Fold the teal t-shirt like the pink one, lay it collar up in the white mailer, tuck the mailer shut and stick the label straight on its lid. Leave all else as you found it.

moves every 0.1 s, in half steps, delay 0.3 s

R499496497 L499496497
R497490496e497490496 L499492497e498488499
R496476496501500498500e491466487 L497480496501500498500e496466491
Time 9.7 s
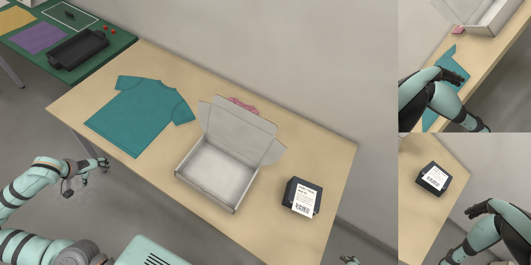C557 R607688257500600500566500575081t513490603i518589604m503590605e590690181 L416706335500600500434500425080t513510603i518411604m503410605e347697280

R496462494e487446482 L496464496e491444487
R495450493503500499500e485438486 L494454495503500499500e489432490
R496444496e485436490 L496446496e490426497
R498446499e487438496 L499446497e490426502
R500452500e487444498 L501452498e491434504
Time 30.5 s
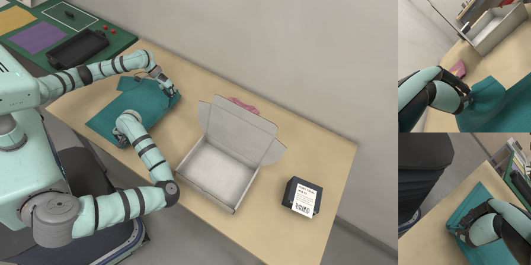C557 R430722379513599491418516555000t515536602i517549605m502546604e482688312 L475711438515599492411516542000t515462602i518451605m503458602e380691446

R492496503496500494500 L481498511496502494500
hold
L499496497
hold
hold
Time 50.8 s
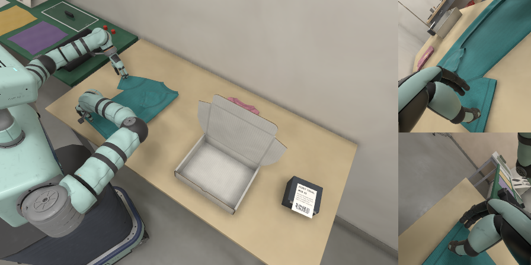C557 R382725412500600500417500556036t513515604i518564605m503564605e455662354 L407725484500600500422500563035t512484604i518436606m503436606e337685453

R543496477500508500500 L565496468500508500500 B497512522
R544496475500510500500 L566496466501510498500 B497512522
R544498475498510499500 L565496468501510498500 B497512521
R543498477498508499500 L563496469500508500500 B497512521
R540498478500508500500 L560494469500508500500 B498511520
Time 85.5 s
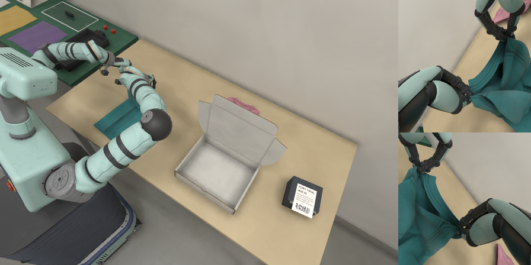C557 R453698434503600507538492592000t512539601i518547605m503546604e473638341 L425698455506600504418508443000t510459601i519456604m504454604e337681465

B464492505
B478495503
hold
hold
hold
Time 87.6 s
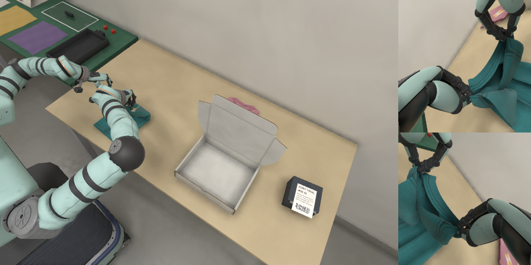C557 R436698411503600508536491593000t512539601i518547605m503546604e459638321 L407697432507600505420508441000t510459601i519456604m504454604e320681441

Re495490506 Le494492486
Re492486507 Le493490483
Re492486507 L499500497e492488480
Re491486504 Le492486480
Re491488504 L499498497e494486481
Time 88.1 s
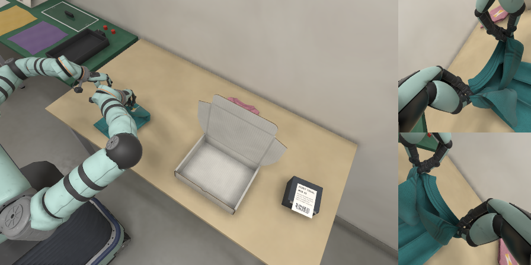C557 R436697411503600508536491593000t512539601i518547605m503546604e458634321 L407697432507600506420509441000t510459601i519456604m504454604e318678438

R500498496e491490504 L499496497e495486484
R499496497e494490504 Le495488487
R499496497e494494504 Le496492489
Re496498503 L499496497
hold
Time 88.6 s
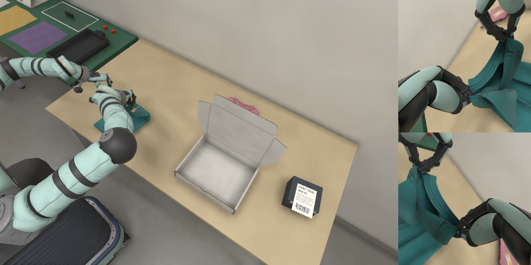C557 R436697411503600508536491593000t512539601i518547605m503546604e455629322 L407697432506600505420508441000t510459601i519456604m504454604e315674433

hold
hold
hold
hold
hold
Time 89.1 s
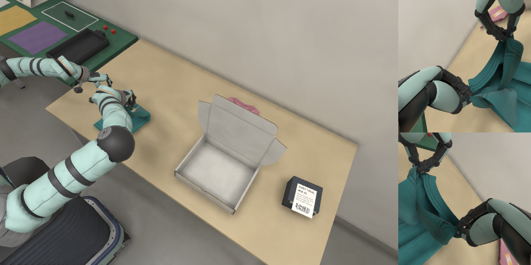C557 R436698411503600508536491593000t512539601i518547605m503546604e455628322 L407698432506600505420508441000t510459601i519457604m504454604e314672432

hold
R496500491505500498500 L496498491502500496500
R491502482509500496500 L490502484506500492500
R488504479509500496500 L487504480507502490500
R487506478511500496500 L487506478507502490500
R486508475513500495500 L487508478507502490500
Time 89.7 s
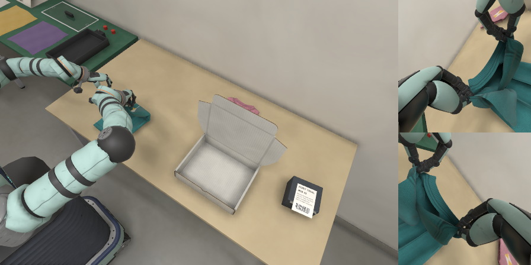C557 R435698411504599510536489593000t512539601i518547605m503546604e455628322 L407698431508600506420510441000t510459601i519457604m504454604e314673432

R486510475512500495500 L485510477507502490500
R484512474511500496500e507516495 L483510476507500490500
R482514473511502496500 L484512474508500488500
R482516473513502495500 L484514474508502488500
R482516473513500495500 L483516476507502490500
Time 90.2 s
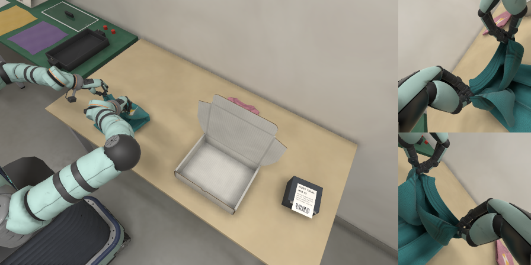C557 R432700405508598520535478591000t512540601i518547605m503546604e458632318 L404700426517598513420521444000t510459601i519457604m504454604e307678430

R482518473512500495500 L483518476508502488500
R482520473512500495500i498479489 L483520476508502488500
R482522473513500495500 L482522478508502488500
R481522475514500494500 L482522478508502488500
R481524475514500494500e501542503 L484524479508502488500
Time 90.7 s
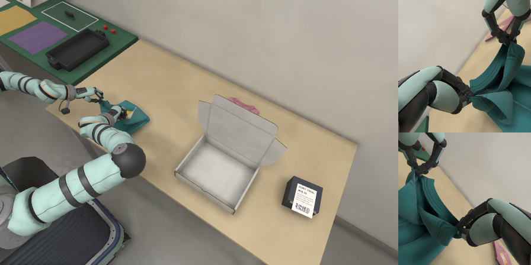C557 R427705399513594532534466588000t512540601i518546605m503546604e461640316 L399705420528594519423534447000t510459601i519457604m504454604e300685427

R482524478513500495500 L485524481508500488500
R483524480513500495500 L485524481508500488500
R485526481512500495500 L485526481508502488500
R487526482512500495500 L487526485508502488500m500510495
R486526484513500495500e495544502 L488524488508502488500e477516484
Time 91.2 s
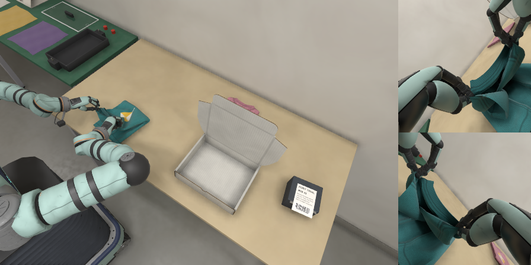C557 R422712393517588544532453582000t512540601i518546605m503546604e462651316 L395712415539589526426546451000t510460601i519457604m504454604e292693422

R489524486513502495500 L489524490508502488500e478514485
R490524488512502495500 L489524490507500490500e480516481
R492524489512500495500 L491524491505500489500
R494522490511500496500 L493522492505502489500
R493520492511500496500 L492520494507502490500
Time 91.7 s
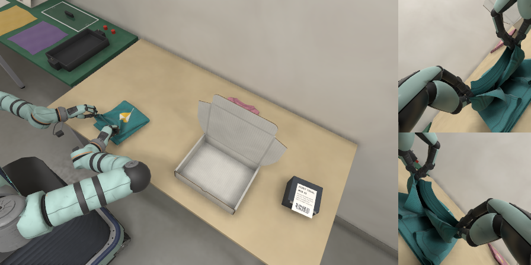C557 R419720389521582554530442576000t512540601i518546605m503546604e461664316 L392720412549582531431558456000t510460601i519457604m503454604e285699416

R494516495511500496500 L494516495506502492500
R497508496 L497510496504500496500
hold
hold
L499496497
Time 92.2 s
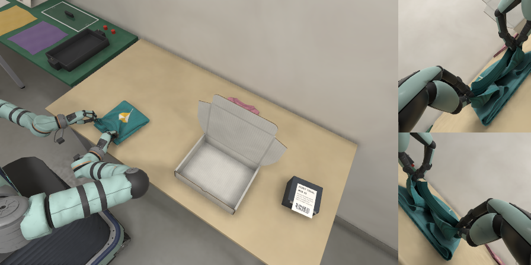C557 R417726388525575562528433569000t512540601i518546605m503546604e459675314 L390726410556575535436566460000t510460601i519457604m503454604e280702411

hold
R497498496 L499498497
R497500492 L496500496
R498502490i498480490 L492502494t506479488i498516492
Rt503513494i498487494m501494498 Lt505487494i498510496m500506498
Rt501498501i499498499m501501500 Lt504503501i499498500m500499500
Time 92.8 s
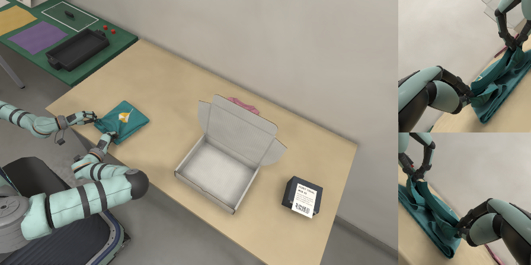C557 R417727387525574562528433569000t512540601i518546605m503546604e459675314 L390727410556574536437567460000t510460601i519457604m503454604e280703410

R499498497t501488503i500505500m501506501 Lt504513503i500492501m500494500
R497498496497500501500i502504500m501504500 L499496497499500502500t505513504i500493501m500494501
R497496496495500502500t503484502i501508500m501508500 L499496497495500506500t506519504i500488502m500492501
R499494497489500504500t501494501i501504500m500503500 L499496497493500510500t502509502i500494501m500496501
R499496497487500505500t500493500i500507500m500506500e504476509 L499496497495500511500t500507500i500493500m500493500
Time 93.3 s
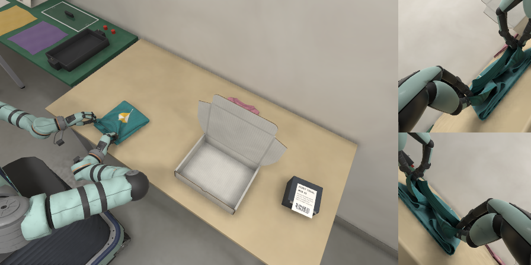C557 R417727386525575562528433569002t512534603i517548605m503549605e459676314 L389727410556574536437567460000t510465602i518453604m503452604e279703409

R498496499488500505500t499498500i500503500m500503500 L499496497492500512500t499500500i500499500m500498500
R498496499487500505500t499495500i500506500m500506500 L498494499492500512500t499504499i500495500m500494500
R499496497487500505500t500496500 L499494497494500513500
R499496497488500505500t500497500 L499496497495500511500i500497500
R499496497488500505500 L500496496493500510500e513486515
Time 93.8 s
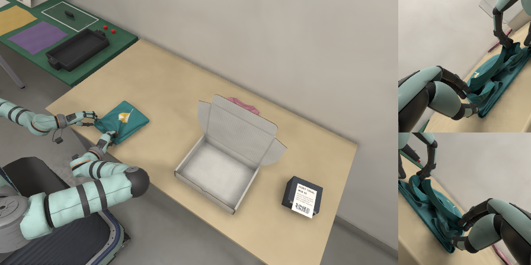C557 R416727386522582554530442576021t513522604i518556605m504556605e459672315 L389727409549582530431558456021t513477605i518444606m503444605e281702412

R496498494489500504500 L496498494493500510500
R494500490491500504500 L493500492496500509500
R492500489491500504500 L492500489496500509500
R493500487489500504500 L492500489493500510500
R491500487489500504500e501488507 L490500488493500510500
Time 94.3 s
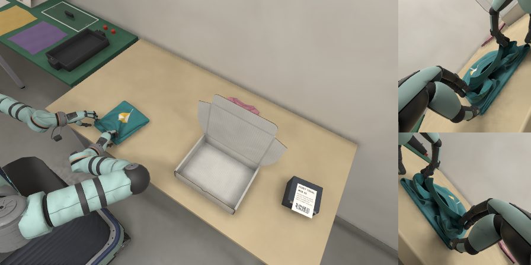C557 R416728385518588544533452582028t513519604i518560605m504560605e460668316 L388727408540588525426548453028t513481604i518440606m503440605e283699415

R489500486489500504500e498490508 L489500486495500511500
R489500486488500505500e500490504 L489500486495500511500
R492498485488500505500 L488498488493502510500
R490498484489500504500 L488498488493502510500
R490498484489500504500 L489498486496500509500
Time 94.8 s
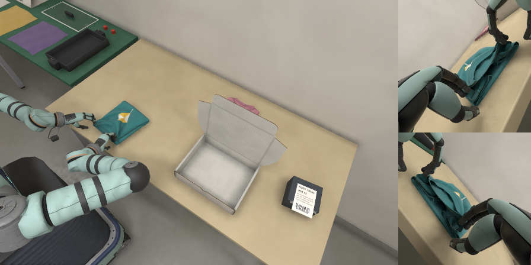C557 R413729382514593535534462586028t513519604i518560605m504560605e460666317 L385729405532593520422538450028t513481604i518440606m503440605e284699416

R491498487491500504500 L489498486496498509500
R491496487491500504500t500496500i500504500m500504500 L488496488494500508500t500504501i500496500m500496500
R493492487492498503500t500492500i500508500m500508500 L491492491496504507500t500508501i500492500m500492500
R496486489495496502500 L492486494497504505500t500508500
R499480488496494500500 L489480495497504505500
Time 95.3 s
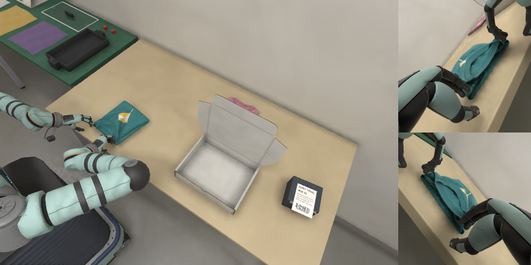C557 R411729378510596526536472589028t513519604i518560605m504560605e460664317 L382729402523596515419528449028t513481604i518440606m503440605e285698416

R500476487496494500500e507468495 L488476496497506505500
R504472487495494502500e510460489 L488472501497508505500
R508468488495494502500e511456483 L493466501498508504500e489516486
R512464490495492502500 L496460504498508504500e494608414
R514462489495492502500 L489462513497506505500e518656360
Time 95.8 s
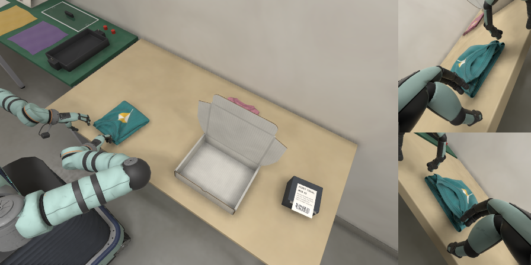C557 R410725374508597521532478592043t512512605i518568605m504568605e462659316 L379725401519598511415522452044t513489604i518433606m503432605e284694419

R518462491495494502500 L483466521497504505500e559644342
R521464493495494502500 L486468520499504506500e568584395
R521468495495494502500 L489472517500504504500e544522475
R516474499 L495474515500502504500e521496517
R506486501497498501500
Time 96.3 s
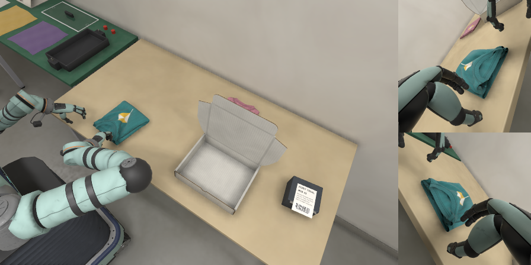C557 R414715372505599516526483595044t512512604i518568605m504568605e465646310 L376715404515599506411516458044t513489604i518433606m503432605e288719395

L499494502502500501500
R499496497
L499496497
B500499501
B501497507
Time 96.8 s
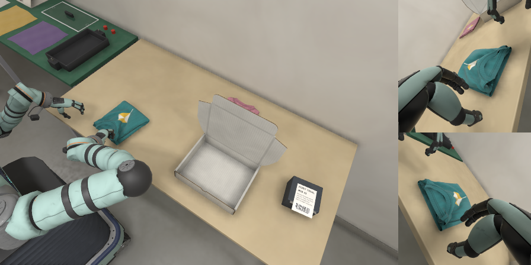C557 R417712372503599514523486596044t512512604i518568605m504568605e466640305 L375711407513599506410514459044t513489604i518433606m503432605e294721393

B502493518
B503488530
B505484540
B506480549
B507477558
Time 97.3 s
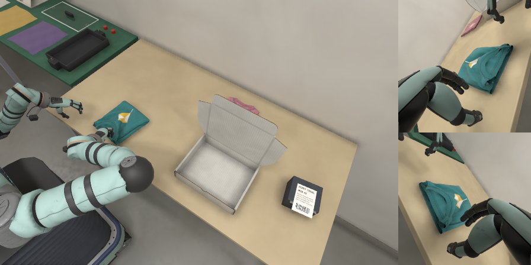C557 R416711374503599514520486597044t512512604i518568605m504568605e467640307 L372711408513599506411514456044t513489604i518433606m503432605e293721391

B509475565
B510473570
B510471575
B510470577
B510470576
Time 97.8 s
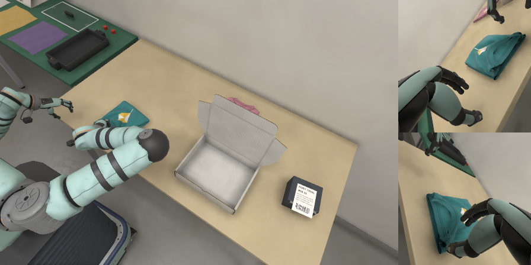C557 R412711384500599514499486599044t512512604i518568605m504568605e475640329 L362711408511599509423514438044t513489604i518433606m503432605e288721376

B510470574
B509471572
B508474567
B508477560
B507479552
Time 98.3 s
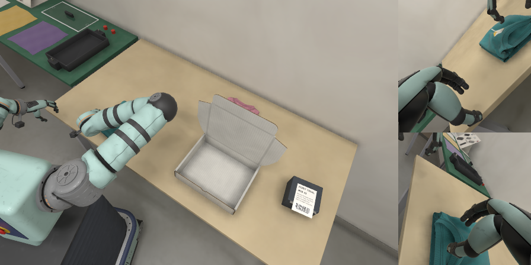C557 R402711396496599513470486594044t512512604i518568605m504568605e479640362 L348711404508599512444514418044t513489604i518433606m503432605e286721353

B505483543
B504487533
B503491521
B501496510
hold
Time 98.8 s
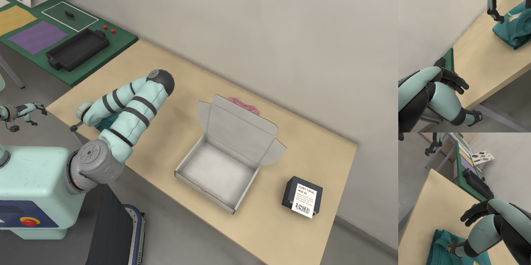C557 R394711403493599512451486586044t512512604i518568605m504568605e475640386 L339711400505599513462514409044t513489604i518433606m503432605e289721335

hold
hold
R501498498
hold
hold
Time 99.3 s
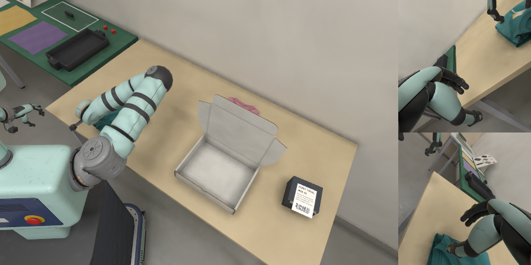C557 R392711404493599512449486585044t512512605i518568605m504568605e474640391 L337711399505599513465514408044t513489604i518433606m503432605e290721332

hold
R507494504500490500500i500499500m500499500 L507496504t500498500i500501500m500501500
R517490511500478500500 L513496509500502500500t500496500i500502500
R525488517500474500500t500501500 L521496512500504500500t501486499i500509499m500505499
R528488521500474500500t500501500 L527494513500506500500t500499500i500501500m500501500
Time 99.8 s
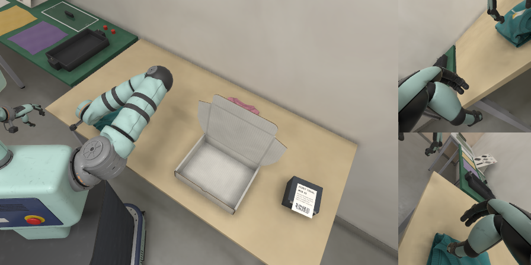C557 R393711404493599512448486584044t512511604i518568605m504568605e474640391 L338711399505599513465514408044t513489604i518433606m503432605e290721332

R530488521500472500500 L530494512499506502500t501489498i500508499m500505499
R531486522500470500500 L532494512499506502500t499504500i500498500m500501500
R535486524499468502500 L538494512500506500500
R537490525499466502500e507452477 L544496511500508500500
R537492525500466500500 L548496506500508500500
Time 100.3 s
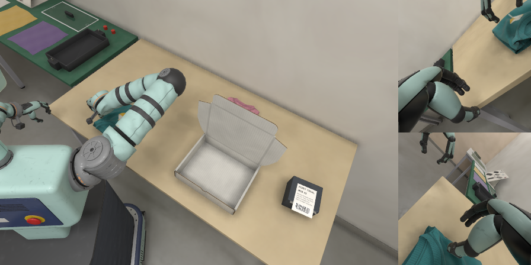C557 R400709409490599510428486568042t513512604i518567605m504567605e485635383 L344711403504599512460513409030t513480604i518439605m503436605e293720339

R536492527500466500500 L551496505498508499500
R537490529501466503500 L553496502498508499500
R540490531502466501500e439442510 L556498499500508500500e541502520
R540496527501464498500e460478514 L559500498500508500500e543504517
R539502524499464497500e479504516 L563500495500508500500
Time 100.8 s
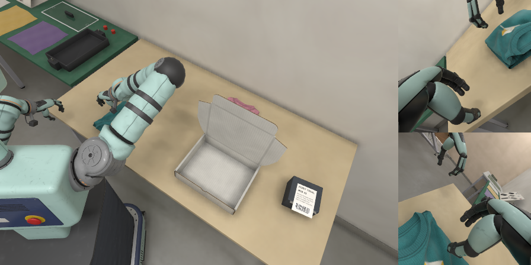C557 R410707417486599506410485541042t512512605i518567605m504567605e485620378 L358711406505599511454512412036t512485604i518436605m503436605e301719347

R539504524498464499500e493524519 L564502492500510500500
R538506523498464499500e502534519 L563506489498510499500
R532510520498464499500e500540522 L560508487498508499500e514488525
R530512517500464500500e497544523 L557508488500508500500e506484528
R526514515500466500500e497546523 L554510486500508500500e508486524
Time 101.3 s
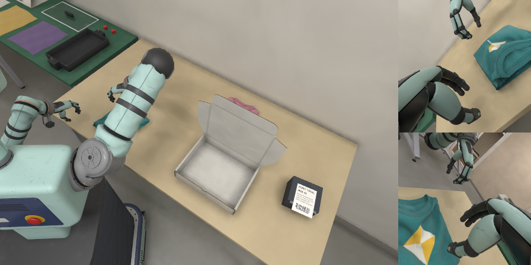C557 R422707425484599502402484508042t513512605i518567605m504567605e477615381 L375712405505599510447511416036t512485604i518436605m503436605e312720353

R524514514500468500500e496548522 L550512485499508497500e503482526
R521518512500468500500e491550522 L546516485498508499500e502486523
R517520511500468500500e488550523 L543516486498508499500e505486522
R514520507500470500500e488548521 L538516487498508499500e500484522
R511520505501472498500e484546519 L530518488500508500500e502488514
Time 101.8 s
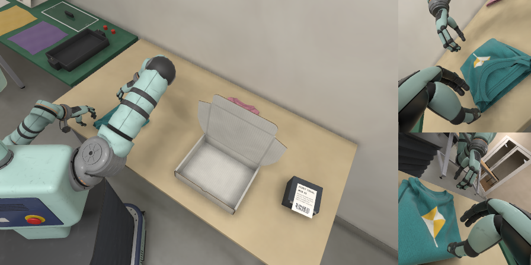C557 R430712430485599496404484475042t513512605i518567605m504567605e477626386 L391716402505600508440510420036t512485604i518436605m503436605e316716359

R507520504503472499500e485546517 L525518490500508500500
R504520502502474501500e480544517 L521518490499506497500
R502518501500480500500e479536514 L518518491499504497500e501498503
R500516500500488500500 L513516491500504500500e498494508
R499514497500494500500 L508514493e498496504
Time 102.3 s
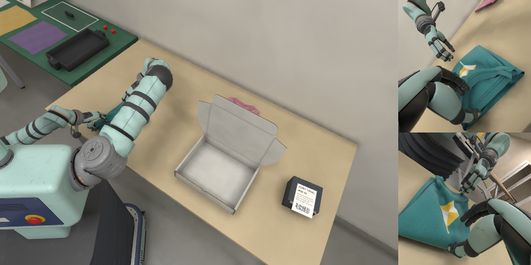C557 R434719432486599492416484449042t513512605i518567605m504567605e474639391 L401722399505600507435509425036t512485604i518436605m503436605e318713363

R500514496501498498500 L504512496
R499514497 L502512496
R497514496 L502512496
R497518496 L499514497
R499520497 L498516499
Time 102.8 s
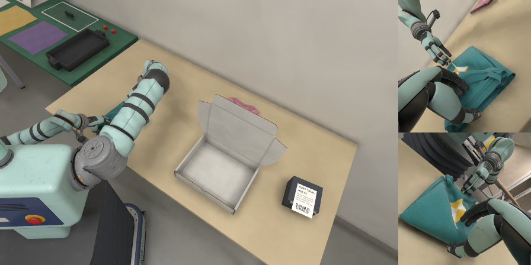C557 R434724433487599491420484442042t513512605i518567605m504567605e471645393 L404727398505600507433509426036t512485604i518436605m503436605e318713364

R499522497 L498516499
R499522497 L499516497
R497518496 L497514496
R497514496 L497510496
R498508499 L498504499
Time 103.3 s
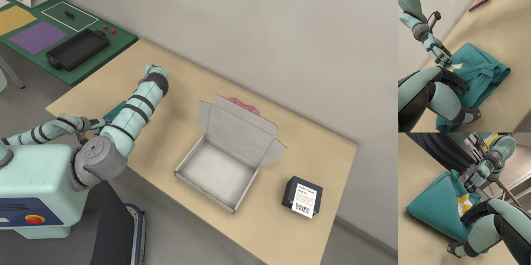C557 R434730433487599491420484442042t513512605i518567605m504567605e470650394 L404732397506600507433509426036t512485604i518436605m503436605e317714362

hold
R499498497 Li500501500
hold
Rt500502500i500498500m500497500 Lt500498500i500503500m500502500
R497500496t500505500i499497500m500498500 L500500500t501495500m500501500
R494500495t501513498i499492499m500496499 L502500501t501487498i500507499m500503499
Rt502523495i499486498m500493499 L502500501t502478495i500514497m500507499
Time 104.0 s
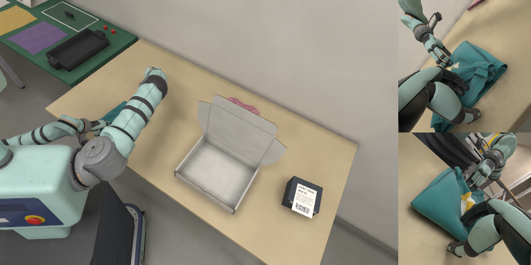C557 R434733433487599491420485442042t513513604i518567605m504567605e469653394 L404734397506600507433509426036t512485604i518436605m503436605e317715361

R494500495t502524493i500484497m500491498 L501500503t502477493i499516496m500508498
R494496495t502522492i500485496m500490498 L502500501t502478491i499517495m501510498
R495496493t501513495i500489497m500491498 L502498501t501486494i499512496m501508498
R495496493t500506499i500493498m500494499 L502498501t501491497i500509498m500506499
Rm500496500 L504498502
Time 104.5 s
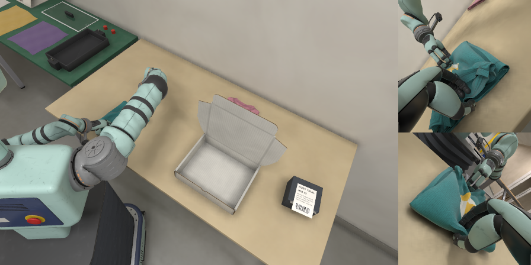C557 R433734432487599491420485442012t514532601i517554603m504560604e469653394 L404734398506600507433509426008t514466601i518448603m503443604e317714361

R496498496t500504499i500493498m500497500 Lt501492497m500503500
R494498495t500506498i499492498m500496500 L501498503t500493498
R494498495t500507498i499491498 L503498504i500508498m500502501
R496498496t501511496i499489497m500495499 Lt500491497i500510497m500503500
R496498494t502516493i500485495m500493498 L501498503t501488495i499512496m500504499
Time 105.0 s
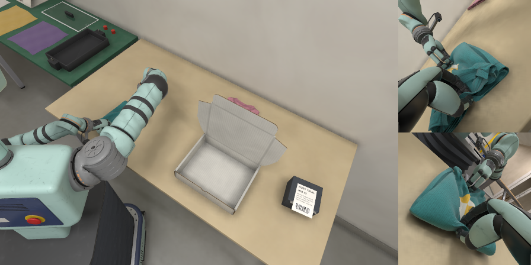C557 R432734431487599491420485442002t514537600i518551603m504552603e469652394 L405734399506600507433509426000t515462600i517451604m504451602e318714362

R495498493t502518491i500484493m500492497 L503500504t501485493i499514494m500506498
R494498495t502521489i499482492m500492497 Lt502483492i499515494
R496498496m500492497 L502500501
Rt501520490 Lt502484492i499514494
Rt501519491i496483493 Lt501486494i499512495m500504499
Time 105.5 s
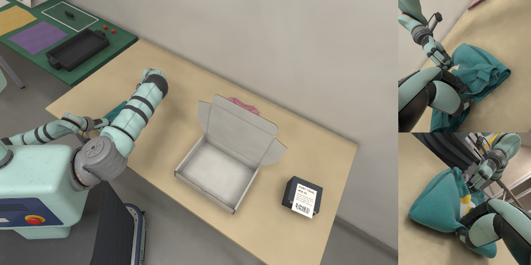C557 R431734430487599491420485442000t515537601i518550605m504549604e469651394 L406734400506600507433509426000t514462601i517452604m504453603e319714363

Rt501521489i496482492m501491496 Lt502484492i499514494m500505499
Rt502523488i497480491m501491496 Lt503478488i499518491m501507497
R497498496t503523487i502479490m501491496 L500500500t503477487i497518491m501507497
hold
Rt502524487 Li498518491m500507497
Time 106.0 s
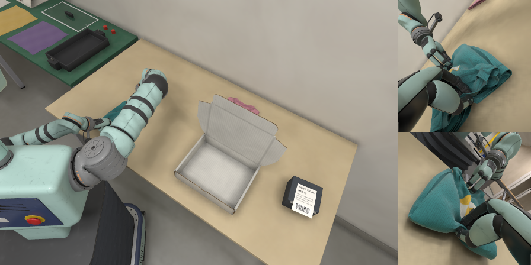C557 R431734430487599491420484442000t513537602i514550605m503548604e469651394 L407734400506600507433509426000t514462602i519454604m503455603e319713363

hold
Lt504477486
Rt502524486i498478490m500490496 Li497518491
Lm501507496
hold
Rt502525486i498478489 Lt503476486
Li497518491
hold
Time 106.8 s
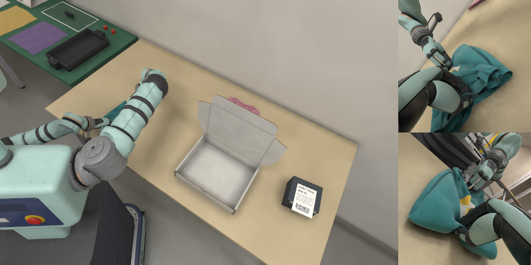C557 R431734430487599491420484442000t515537602i518550605m504547604e469651394 L407734401506600507433509426000t514461602i519455604m504456603e320713363

R498496499 L499498497
R498492499i498477489m501490495 L498492499i498519490m499508496
R499486497 L498486499e497492510
R499480497 L499480497e496486518
R497476496 L497476496t504476486e496482521
R497472496m499490495 L497474496i499520490e496480521
R499474497 L499474497e497482519
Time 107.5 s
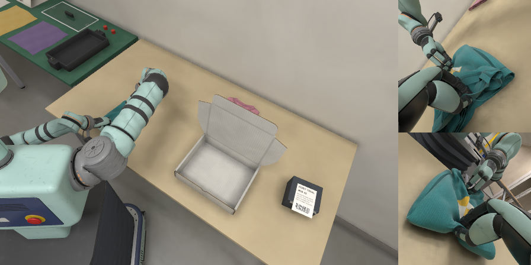C557 R431733430487599491420484442000t516537602i518549606m505547605e470650394 L407733401506600507433509426000t513461602i518455605m503457603e320713364

R499476497 L499476497t505476486
R499478497t501526485 L498480499
R499480497 L498482499t505475485
R497486496 L499486497i499520489
hold
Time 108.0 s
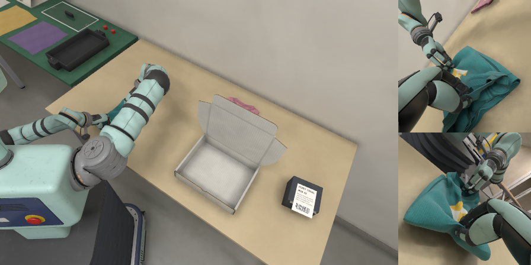C557 R431726430487599491420485442000t516537602i518549606m503544604e471646393 L407726401506600507433509426000t512461602i517455605m502458603e319709368

R498496499
hold
hold
hold
hold
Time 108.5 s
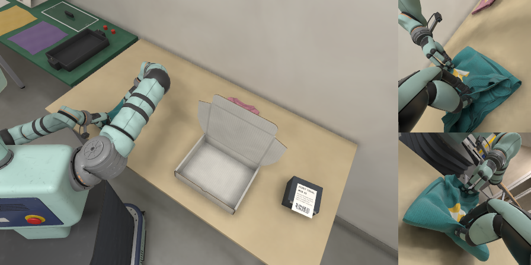C557 R431724430487599491420484442000t516537602i518550606m503544604e471644393 L407725401506600507433509426000t512460602i518455605m502458603e320708369

R497496496 L496498498
hold
L496498498
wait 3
R499502497 L499502497
R499510497 L499508497
R496514498 L498512499
R496516498 L498514499
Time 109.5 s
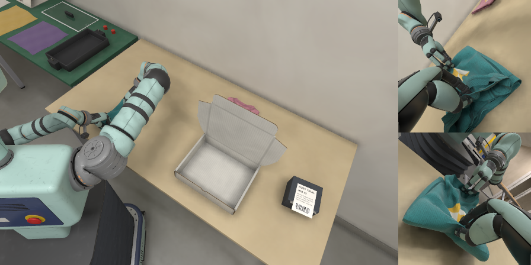C557 R430724430487599491420484442000t516537602i518550606m503544604e471644393 L406725401506600507433509426000t512460602i518455605m502458603e319708369

R497518496 L499514497
R499518497 L499514497
R499514497 L499512497
R497512496 L496510498
hold
